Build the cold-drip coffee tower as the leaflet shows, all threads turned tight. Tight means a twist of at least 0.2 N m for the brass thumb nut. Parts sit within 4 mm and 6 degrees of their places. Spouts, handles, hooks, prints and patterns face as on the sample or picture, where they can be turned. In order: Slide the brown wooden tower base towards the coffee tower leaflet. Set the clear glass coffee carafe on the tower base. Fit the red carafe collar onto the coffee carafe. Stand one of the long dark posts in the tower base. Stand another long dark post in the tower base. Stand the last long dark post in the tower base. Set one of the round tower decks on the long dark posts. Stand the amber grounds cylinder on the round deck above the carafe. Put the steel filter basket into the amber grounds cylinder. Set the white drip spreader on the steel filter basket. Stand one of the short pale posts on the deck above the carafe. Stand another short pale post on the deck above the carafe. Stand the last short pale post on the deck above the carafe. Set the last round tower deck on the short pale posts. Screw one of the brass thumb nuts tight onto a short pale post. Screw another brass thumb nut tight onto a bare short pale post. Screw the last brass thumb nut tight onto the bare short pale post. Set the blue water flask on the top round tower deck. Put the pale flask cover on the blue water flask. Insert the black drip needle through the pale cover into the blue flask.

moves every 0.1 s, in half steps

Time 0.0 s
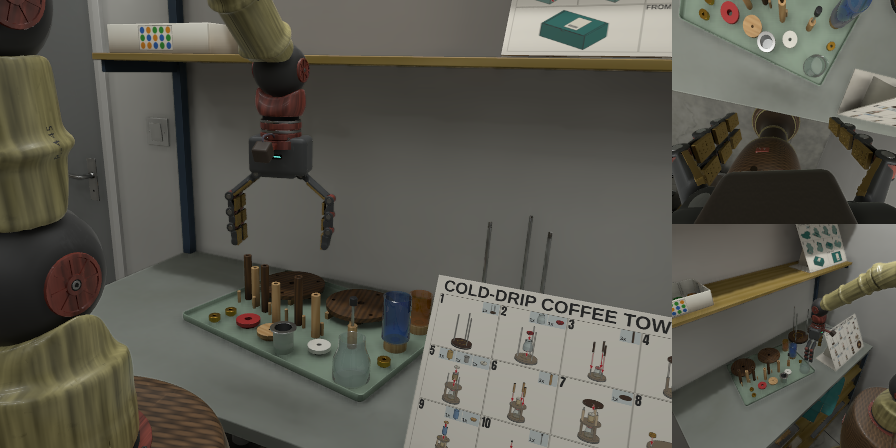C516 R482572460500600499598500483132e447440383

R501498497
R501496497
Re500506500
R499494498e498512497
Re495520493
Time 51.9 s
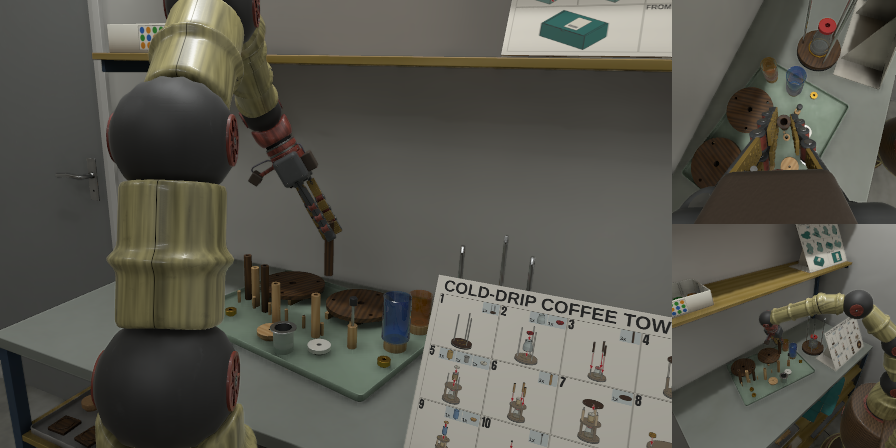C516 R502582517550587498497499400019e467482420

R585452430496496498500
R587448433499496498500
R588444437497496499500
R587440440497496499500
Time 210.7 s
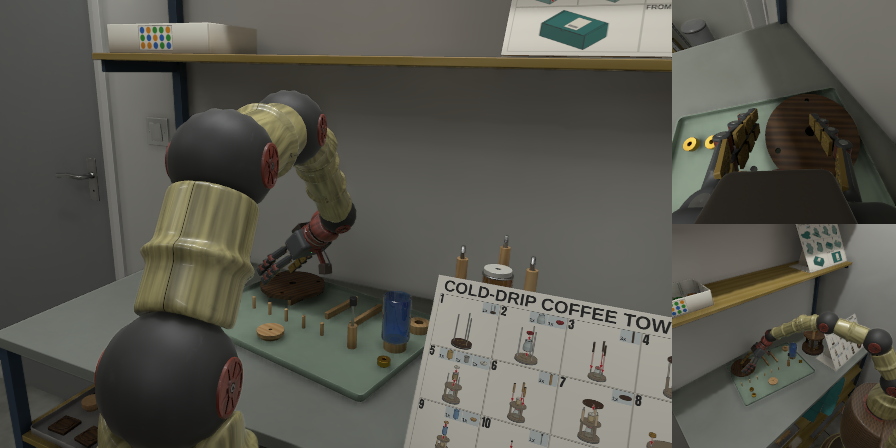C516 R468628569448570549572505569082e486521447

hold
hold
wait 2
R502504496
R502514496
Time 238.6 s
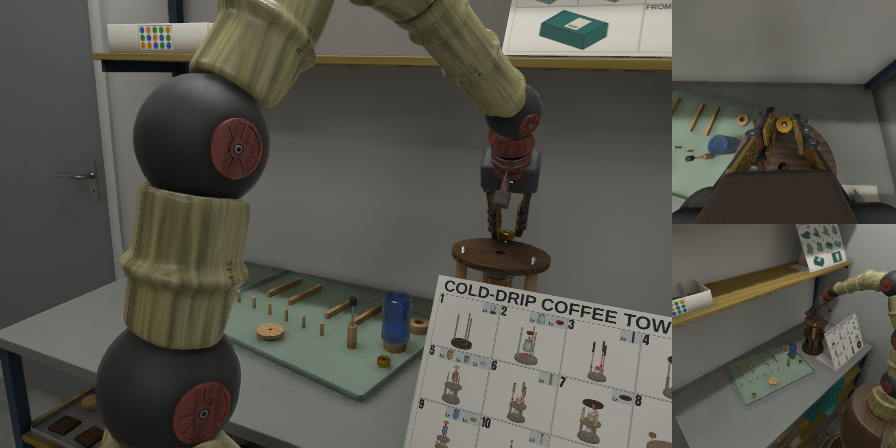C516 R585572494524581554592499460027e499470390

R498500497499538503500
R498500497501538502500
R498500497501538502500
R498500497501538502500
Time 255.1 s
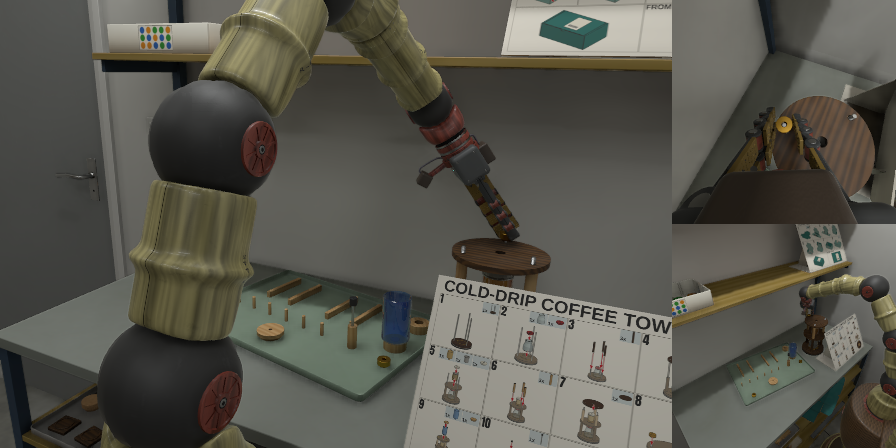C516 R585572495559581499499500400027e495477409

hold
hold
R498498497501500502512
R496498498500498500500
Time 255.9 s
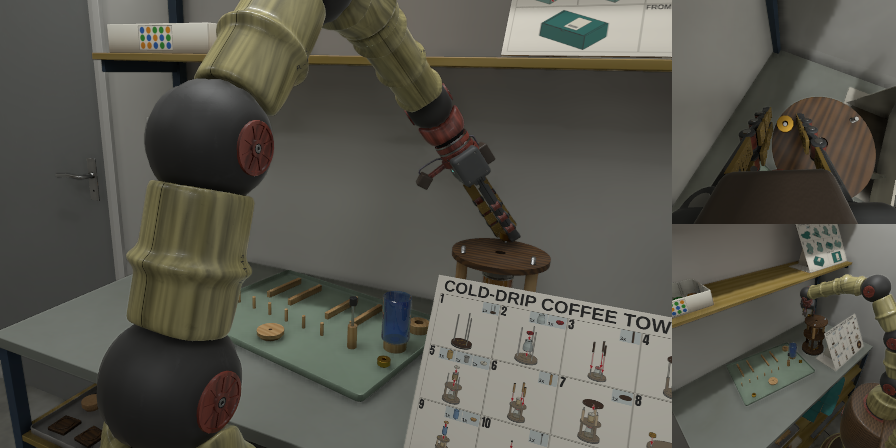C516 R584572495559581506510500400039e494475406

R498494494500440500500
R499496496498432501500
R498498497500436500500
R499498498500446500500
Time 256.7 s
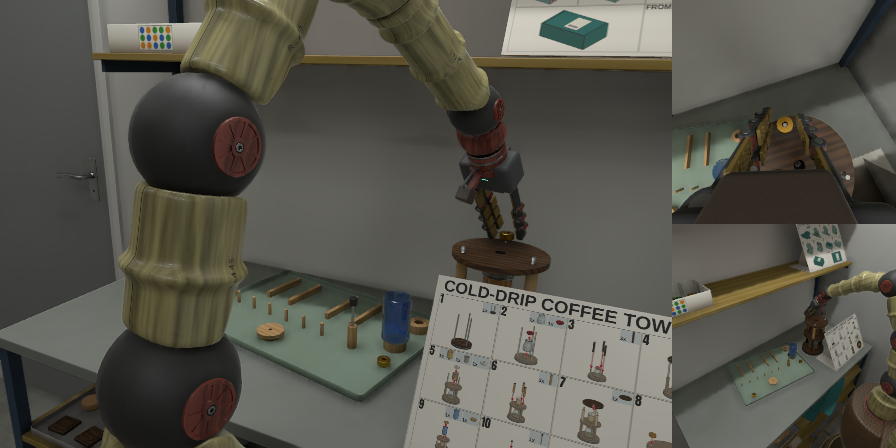C516 R585572494538581545576500435039e495469392

R496496498500454500500
R496496498500450500500
R497496499502446499500
R498494501502438499500
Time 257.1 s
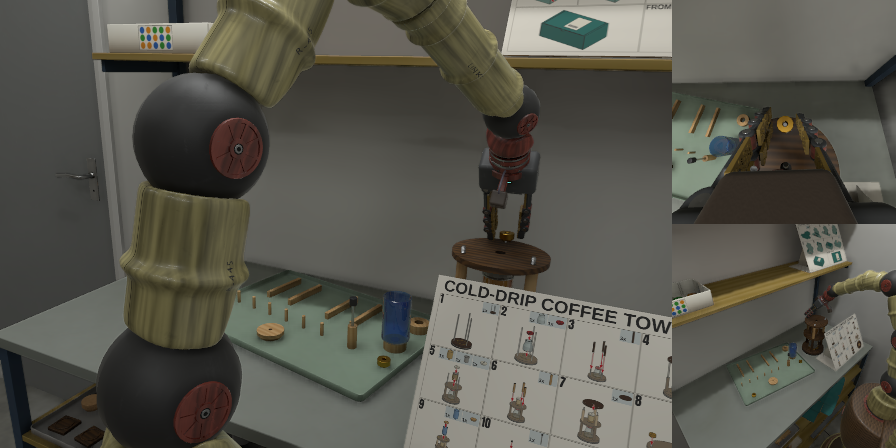C516 R585572494520581555594500465039e500471390

R499496498502430499500
R499496498502426499500
R501496497499426498500
R499496498499426498500
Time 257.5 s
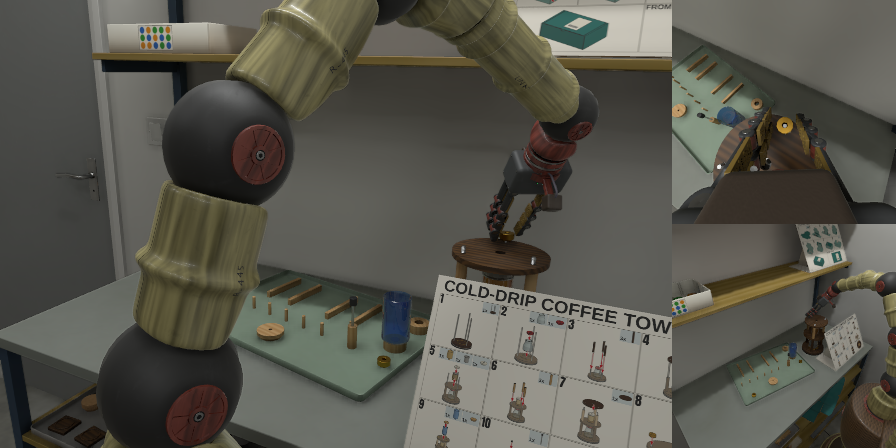C516 R585572494491581558599500515039e513477394

R499498498500428500500
R499500498500434500500
R501498497502444499500
R498498497502462499500
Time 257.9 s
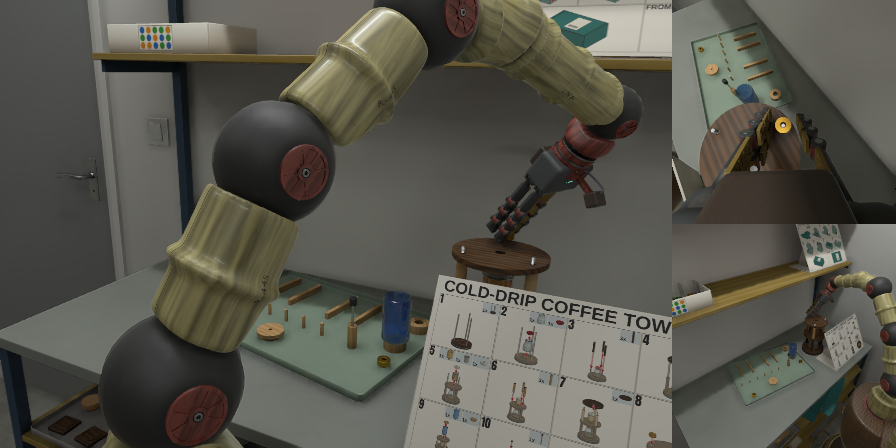C516 R586572494466581548581500558039e526487401

R495498496500476500500
hold
R496496498500496500500
hold
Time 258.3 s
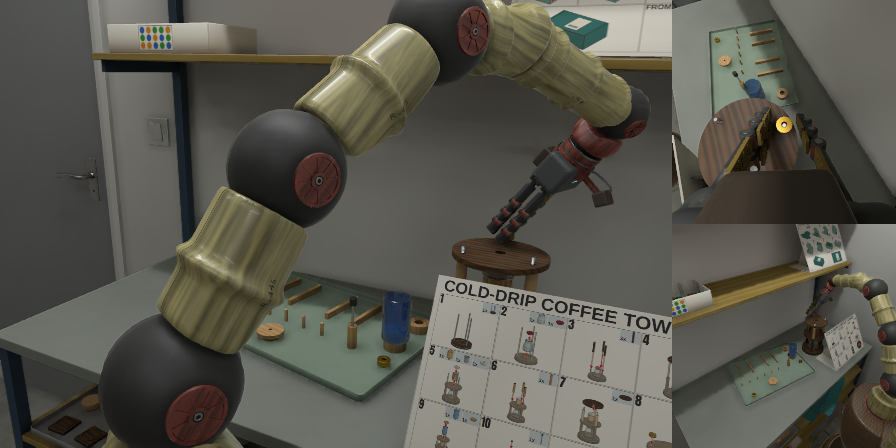C516 R586572494460581544574500567039e529490403

hold
R499498498500502500486
R497498499500506500500
R496496498500514500500
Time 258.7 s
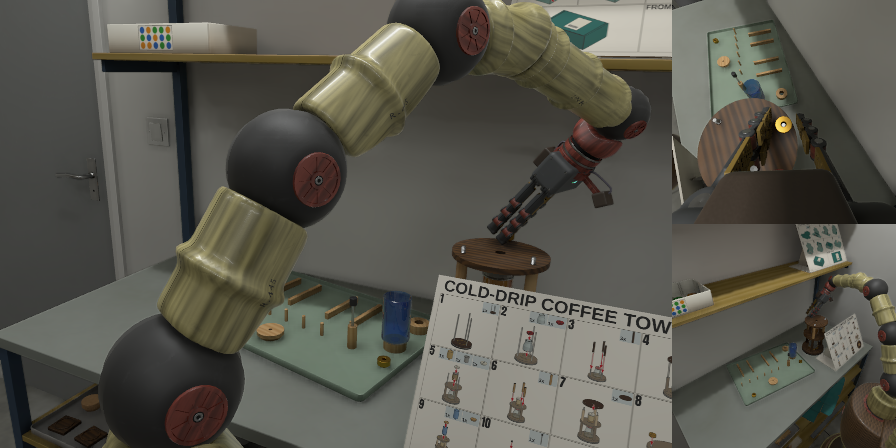C516 R586573494461581545576500565039e529490403

R496496498500522500500
R495494496500528500500
R496496498500534500500
R498496497500538500495
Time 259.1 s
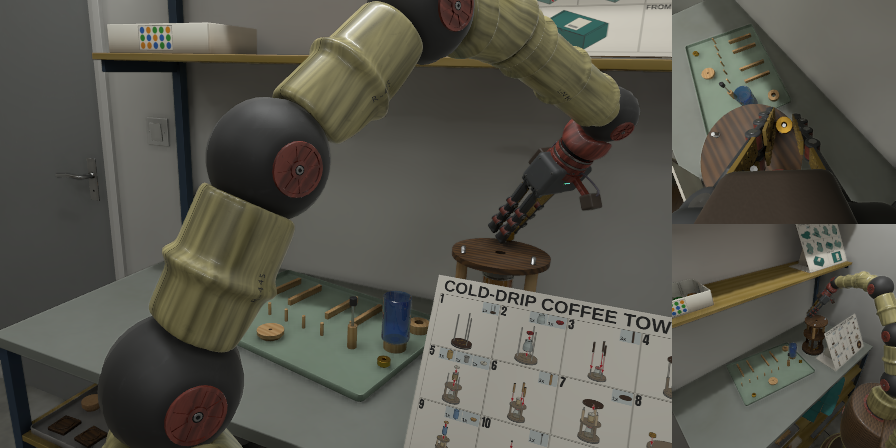C516 R586573494472581552588500547027e524485399

R498496497500538500500
R498496497500538500500
R498496497500538500500
R498496497500538500500
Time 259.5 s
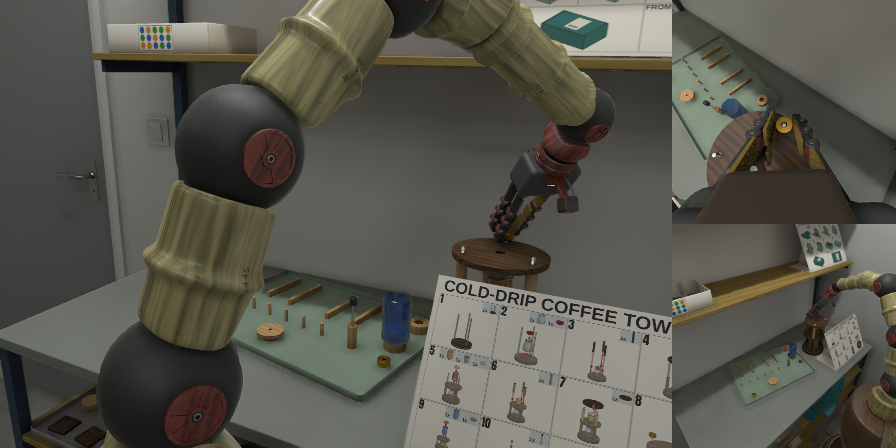C516 R586573494488580558598500521027e515479395

R499496498498538501500
R497496499498538501500
R497496499500538500500
R497496499501538502500
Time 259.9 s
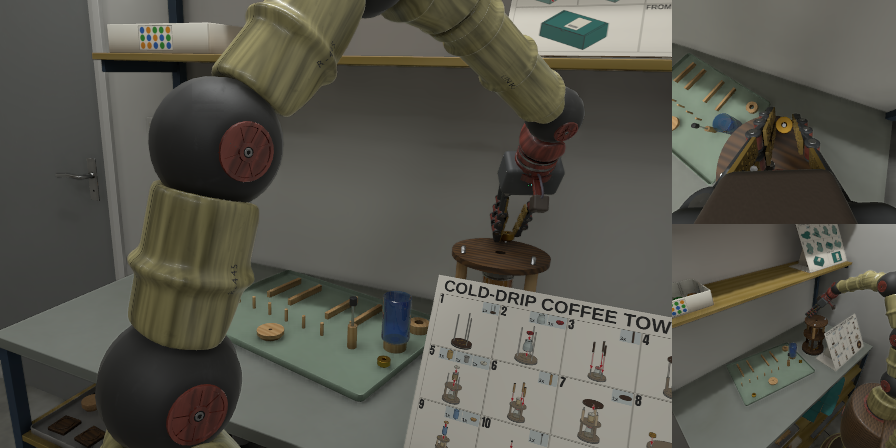C516 R585573494505581559600500493027e508475392

R499496498501538502500
R499498498498538501500
R498498497498538501500
R498498497500538500500
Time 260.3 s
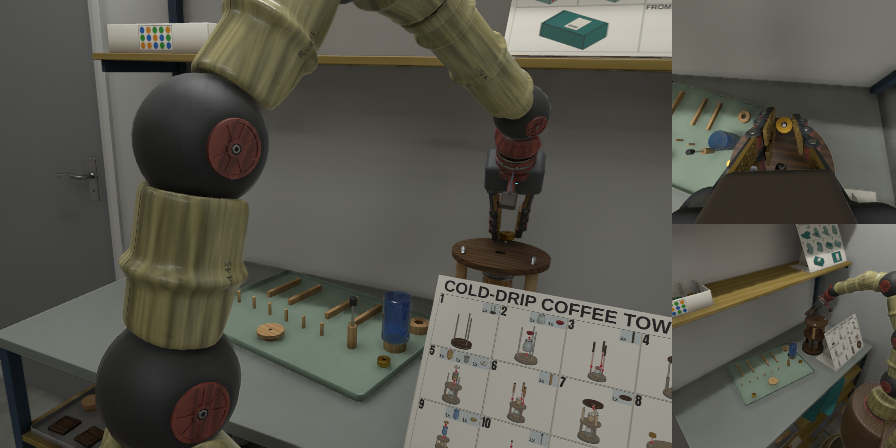C516 R585572494521581555594500465027e501472391

R498498497501538502500
R498498497501538502500
R498498497501538502500
R498498497501538502500
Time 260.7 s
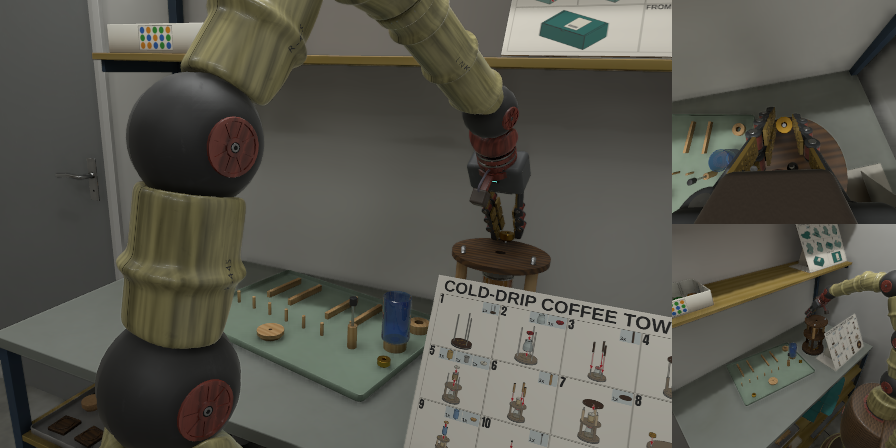C516 R585572494535581547581499441027e497470391

R498498497501538502500
R498498497501538502500
R498498497501540502500e497500524
R498498497501540502500
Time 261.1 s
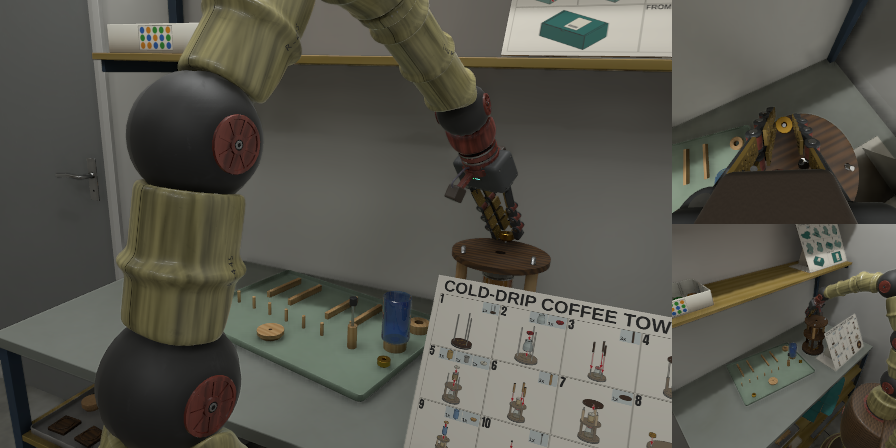C516 R585572494547581536561499421027e494469393

R498498497499538503500
R498498497501538502500
R498498497501540502500
R498496497501540502500
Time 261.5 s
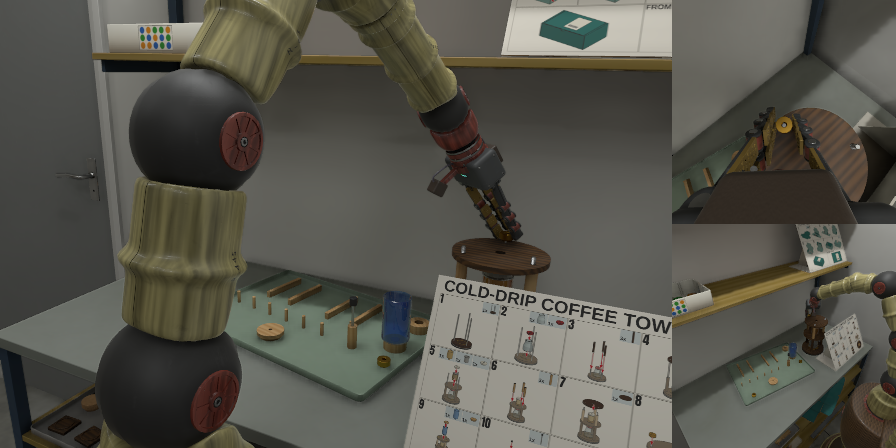C516 R585572495555581522537500407027e494471398

R498496497501538502500
R496496498502538499500
R496496498502538499500
R496496498501534502500
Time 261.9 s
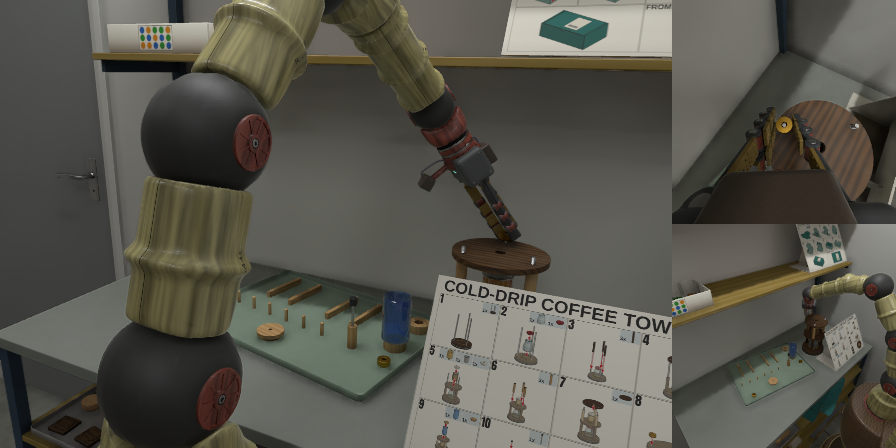C516 R585572495559581506511499401027e494474405

R496496498501528502500
R496496498503520501500
R495496496502514499500
hold
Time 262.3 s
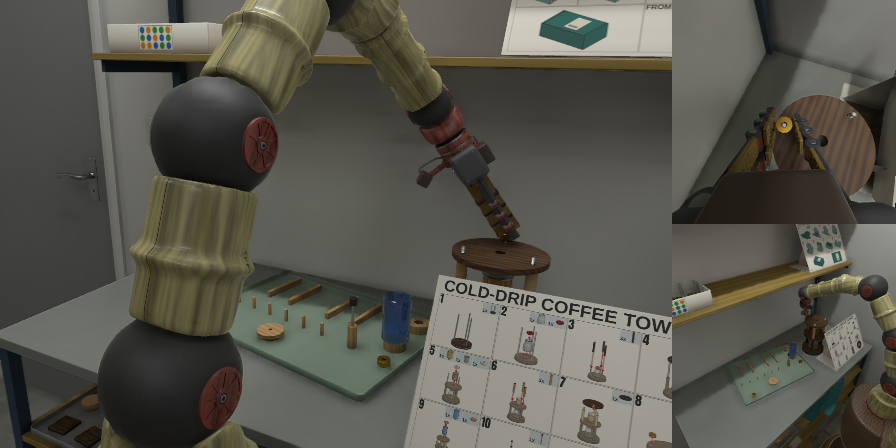C516 R585572495559581498497500400027e495476409

hold
R496496498501500502512
R496496498500498500500
R495496496500490500500
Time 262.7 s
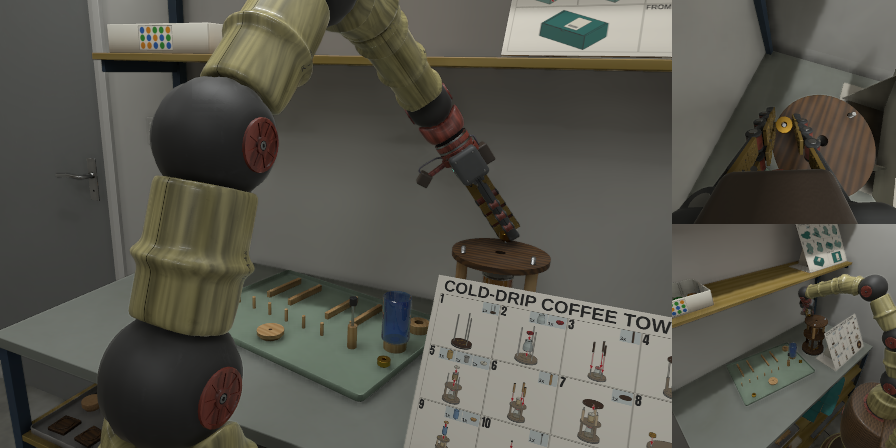C516 R585572495559581499498500400027e495476409

R495494496500482500500
R497494495500468500500
R498494497500452500500
R498496497498438501500
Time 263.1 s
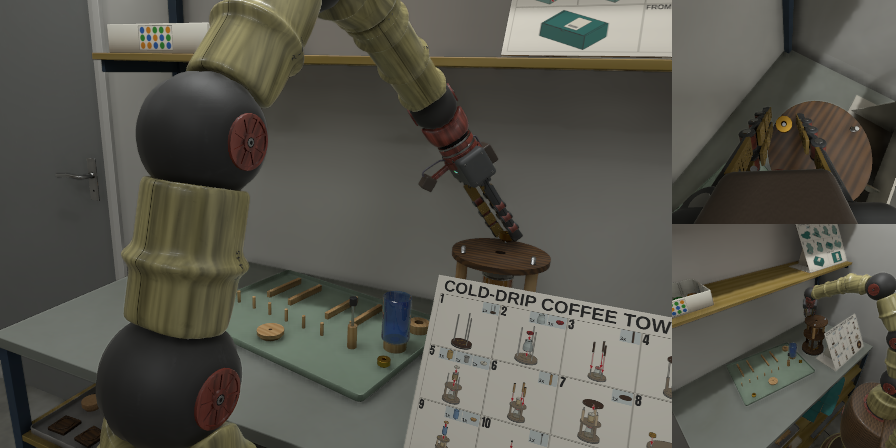C516 R584572494557581514524500403039e494473403

R498498497498432501500
R499496498500438500500
R500496500502446499500
R498496501500452500500
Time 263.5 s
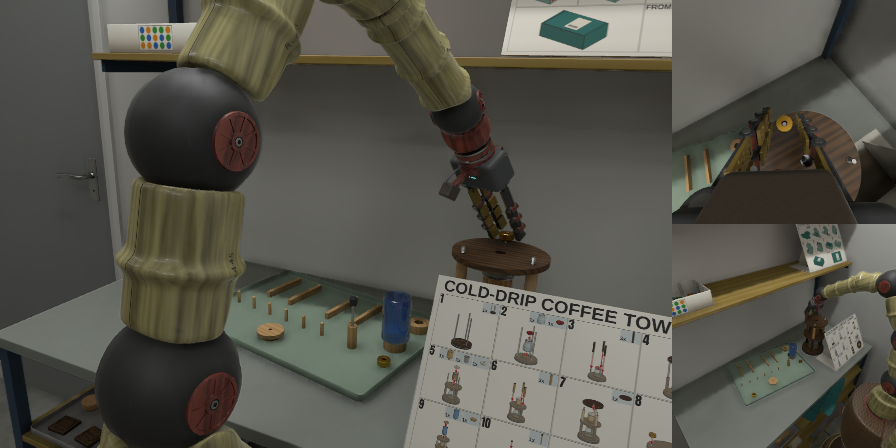C516 R584572494546581537562500422039e494469394

R497496499500454500500
R498496497500456500500
R499494496502456499500
R498496497500454500500
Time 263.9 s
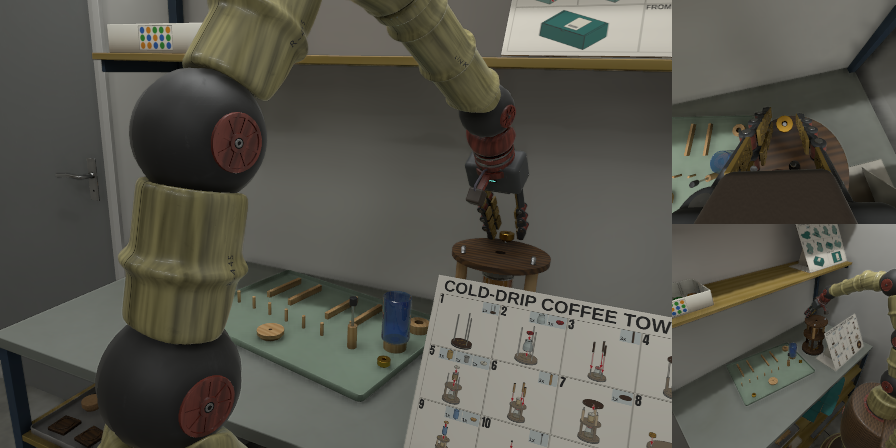C516 R585572494533581549583500444039e496468391

R497494499500448500500
R498494501500444500500
R498496501502438499500
R499496498502432499500
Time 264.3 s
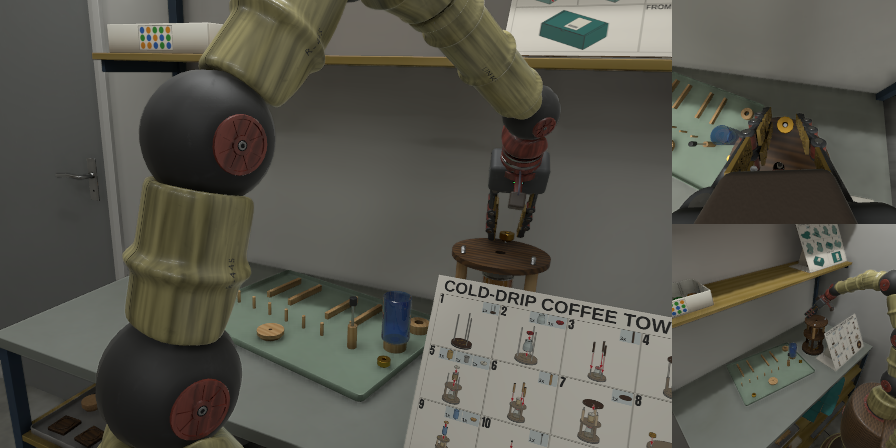C516 R585572494510581558598500482039e503471391

R499496498502428499500
R499496498502426499500
R499498498500426500500
R501498497499426498500
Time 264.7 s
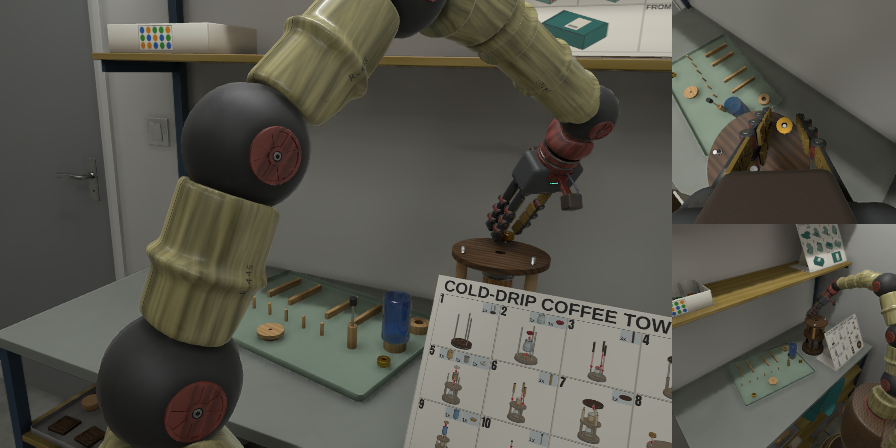C516 R586572494480581555594500534039e517479396

R499498498499434498500
R498498497502446499500
R498498497500462500500
R498498497500476500500
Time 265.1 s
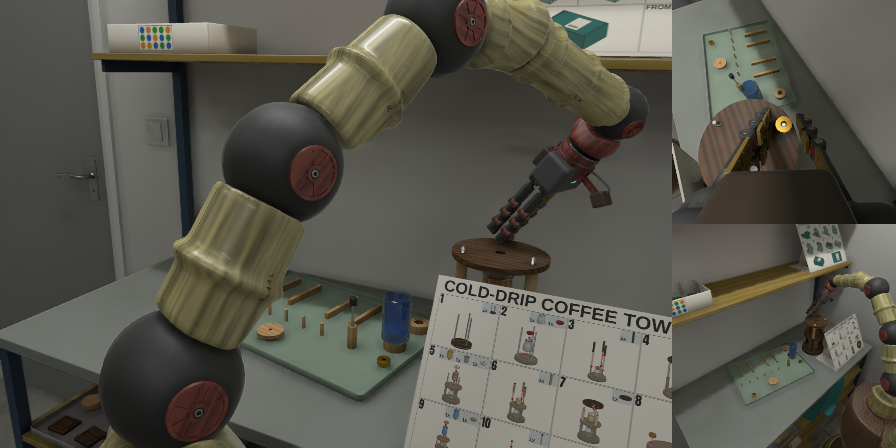C516 R586572494462581545576500564039e528488402

R496496498500488500500
hold
hold
hold
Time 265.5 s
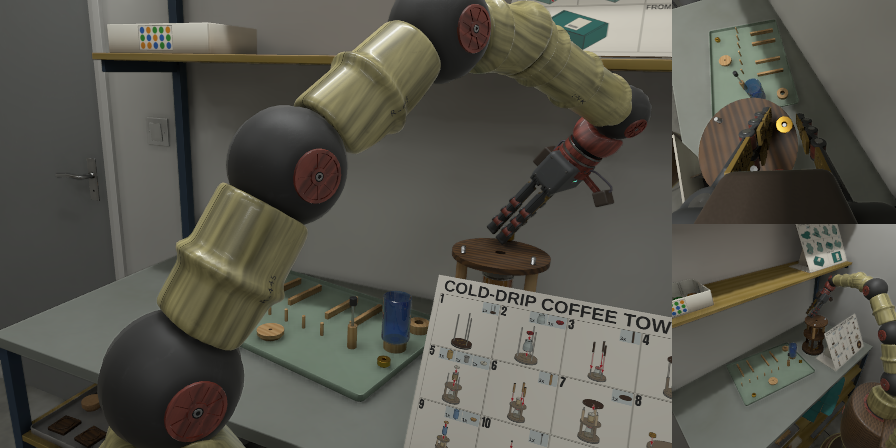C516 R586572494460581544574500567039e529490403

R497498499500502500486
R497498499500506500500
R496496498500512500500
R498494497502520499500
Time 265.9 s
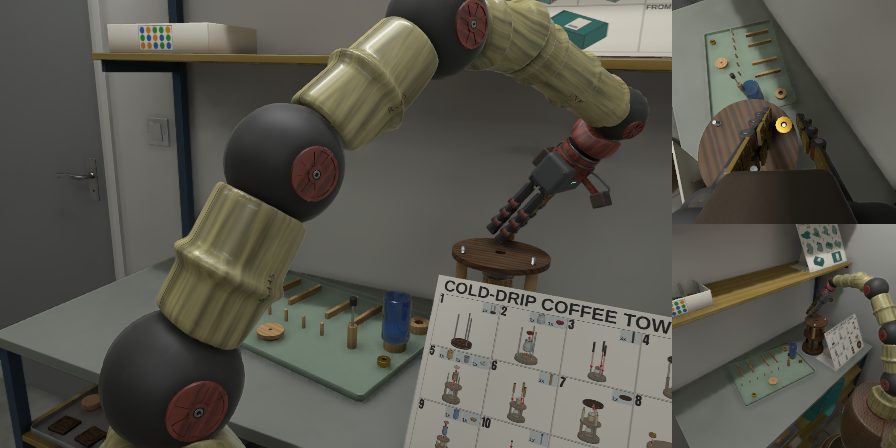C516 R586573494463581546578500562038e528489403

R498494497502530499500
R496496498500536500500
R496496498500538500500
R497496499500538500496
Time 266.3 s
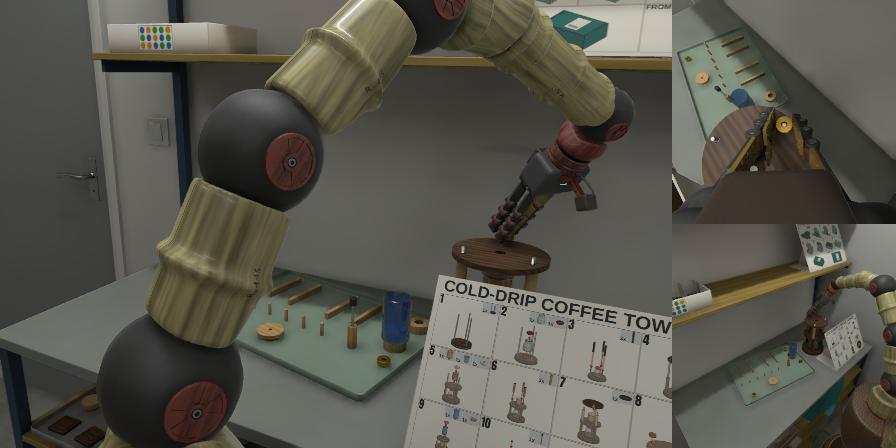C516 R586573494476581554591500541027e522483398

R497496499500538500500
R497496499500538500500
R497496499500538500500
R497496499498538501500
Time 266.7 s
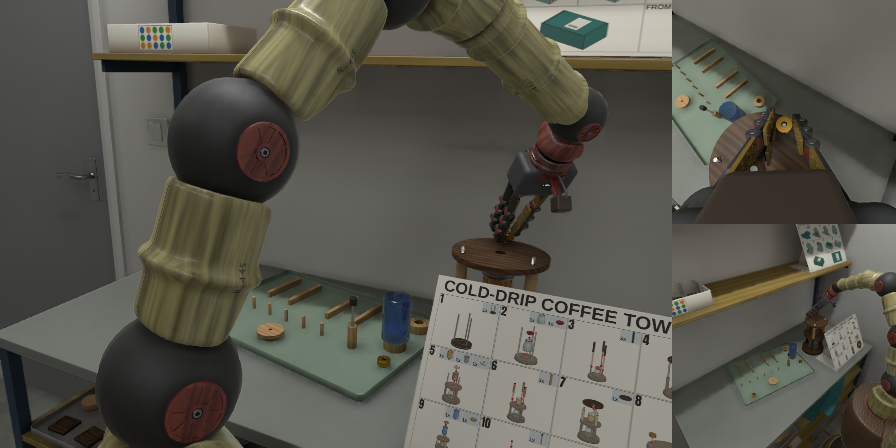C516 R585573494492581558599500514027e514477394

R497496499499538503500
R497496499501538502500
R497496499501538502500
R497496499500538500500
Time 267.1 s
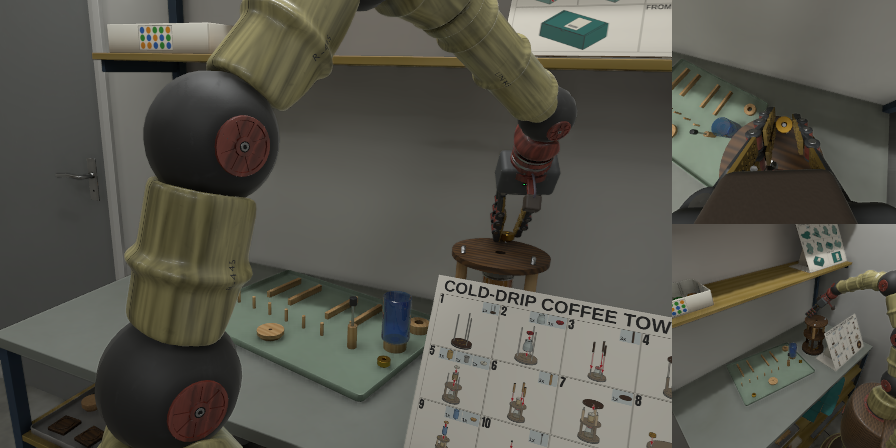C516 R585572494508581558599500486027e506473392

R497498499500538500500
R497498499501538502500
R499498498501538502500
R499498498501538502500
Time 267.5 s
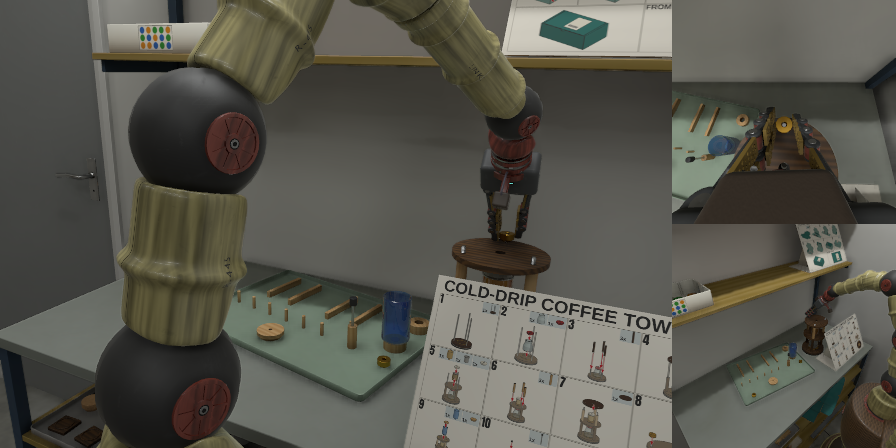C516 R585572494524581553591500459027e500470391

R499498498500538500500
R499498498500538500500
R499498498501538502500
R498500497501538502500
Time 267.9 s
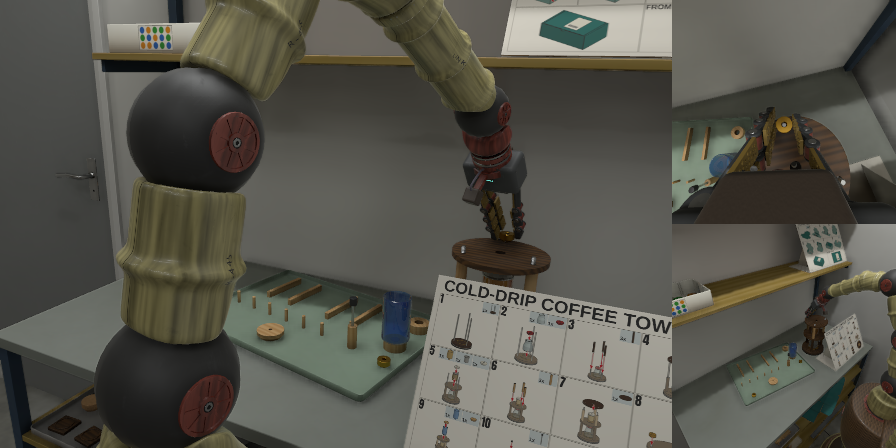C516 R585572494538581544576499435027e496469392

R498498497501538502500
R498498497501538502500
R498498497501538502500
R498498497501540502500
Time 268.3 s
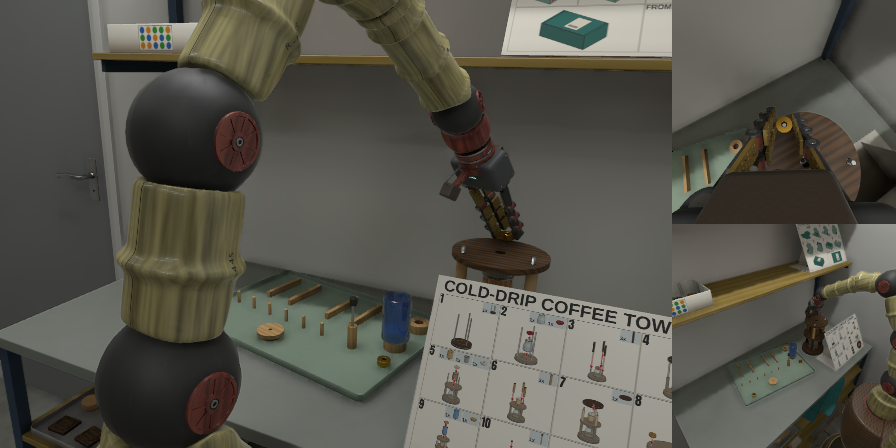C516 R585572494549581532556499417027e494469395

R498498497501540502500
R498498497501538502500
R498498497503538501500
R498496497503538501500
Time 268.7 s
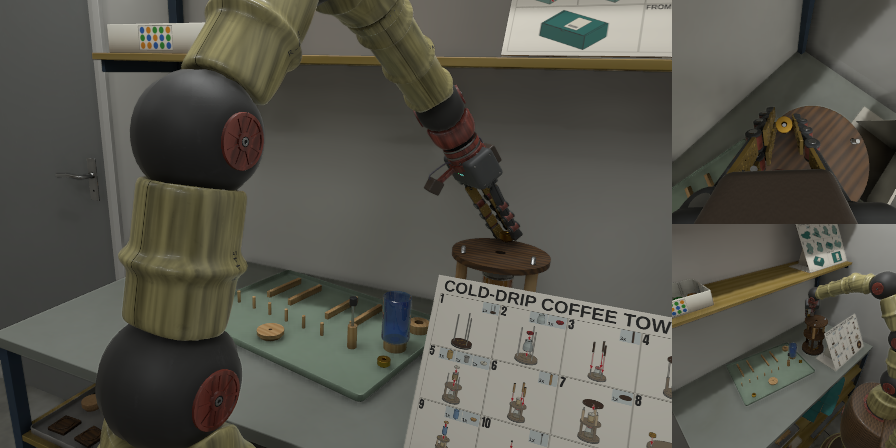C516 R585572495556581518531500405027e493471400

R498496497501538502500
R498496497501538502500
R498496497501534502500
R498496497502528499500
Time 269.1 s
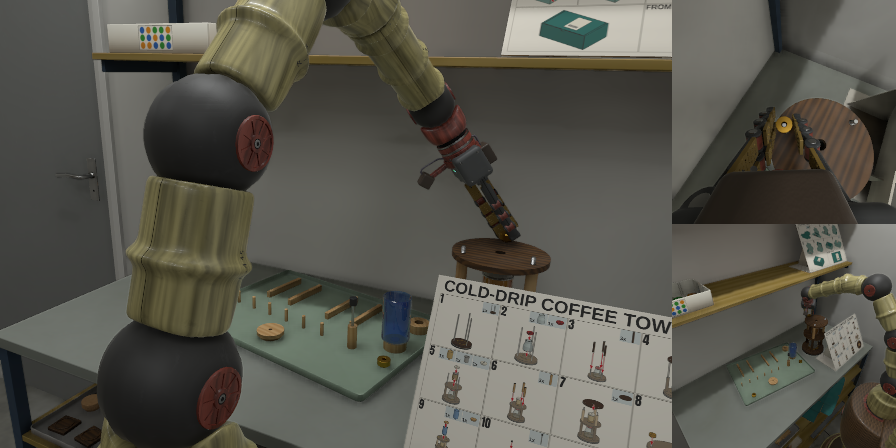C516 R585572495558581503506500400027e495475406

R498496497502522499500
R496496498502514499500
R498496497501508502500
hold
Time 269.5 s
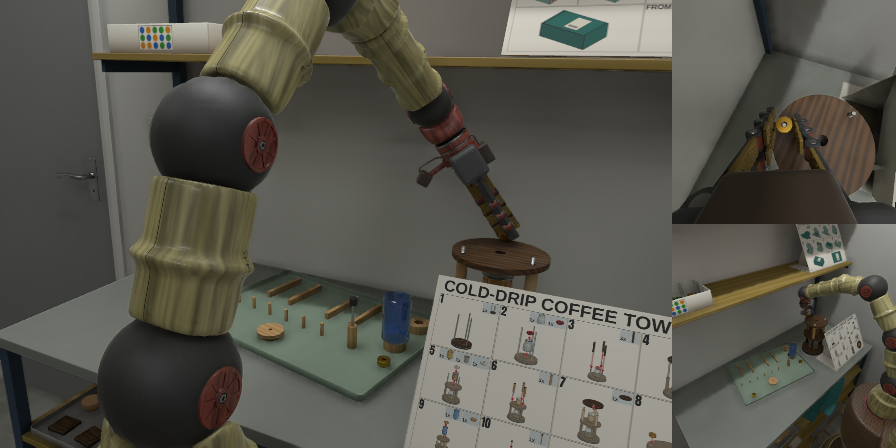C516 R585572495558581498496500400027e495476409

R498496497500500500500
hold
hold
R498496497500498500512
R498496497500496500500
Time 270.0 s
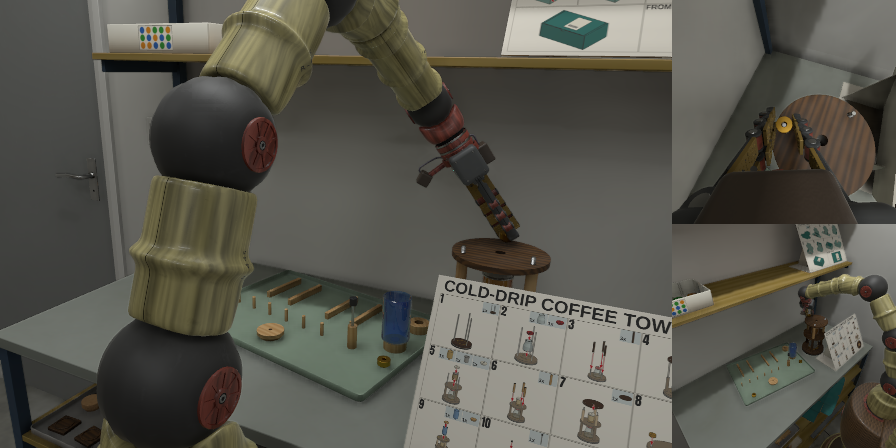C516 R585572495559581498497500400027e495476409

R498496497500490500500
R498496497500482500500
R496494498500468500500
R496496498500454500500
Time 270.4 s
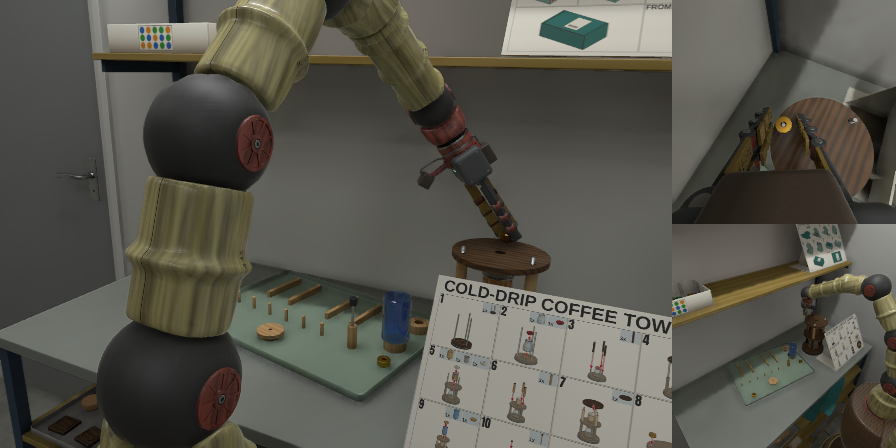C516 R585572494558581506510500400039e494474406

R498496497500440500500
R498496497500432500500
R499494498500438500500
R499496498500446500500
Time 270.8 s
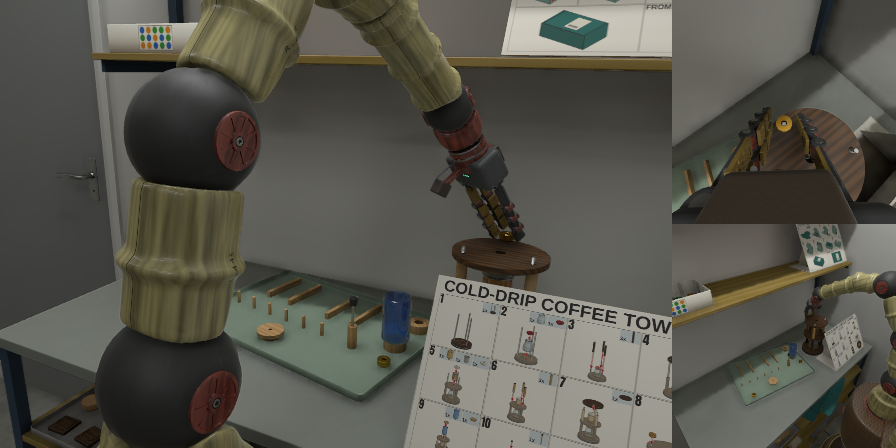C516 R584572494550581530551500414039e493470396

R498498501500452500500
R497496499502454499500
R499494498502456499500
R499494496500456500500
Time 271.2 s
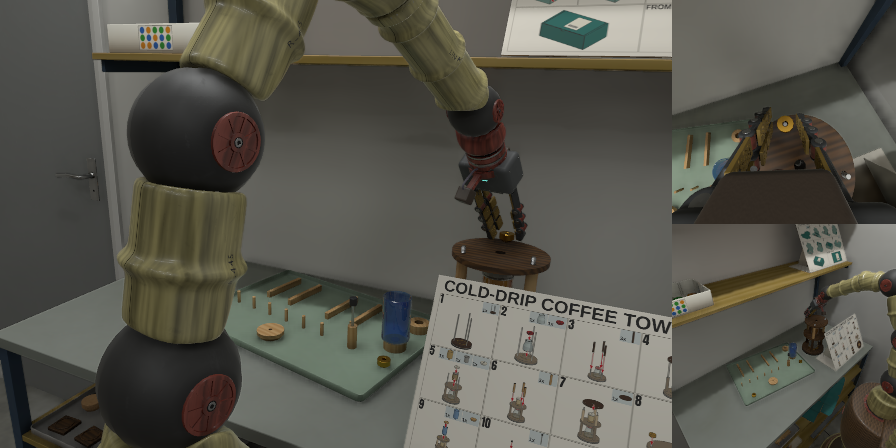C516 R585572494538581545576500435039e496468392

R499494498500452500500
R497496499500448500500
R497496499502444499500
R497496499502436499500
